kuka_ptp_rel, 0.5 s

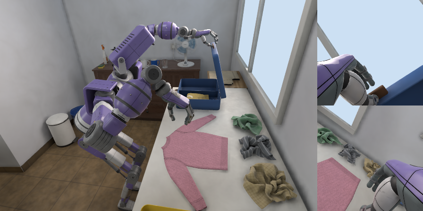R joints 115 73 -43 117 79 -100 41, 468 -324 261, -1 0 -100, 100 -7 -1, 40, tips 15 19 124, 21 75 125, 4 74 125, -13 75 122. L joints 20 141 7 86 143 -8 -2, 658 365 417, 63 -3 -78, -77 4 -63, 20, tips 15 -29 124, 21 -64 126, 4 -65 126, -13 -65 122. Torso joints 332. Base. Camera 509 -964 690, -17 85 -49, 99 15 -7

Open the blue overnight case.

R: PTP_REL {A1 0.04, A2 0.05, A3 0.04, A4 0.07, A5 0.06, A6 -0.03, A7 0.03}
R: GRIP(39.7)
L: PTP_REL {A1 -21.18, A2 0.19, A3 23.53, A4 -25.20, A5 -7.21, A6 -15.62, A7 -0.99}
L: GRIP(21.2)
L: SET_thumb({thumb_x 0.3, thumb_y 1.3, thumb_z 0.2})
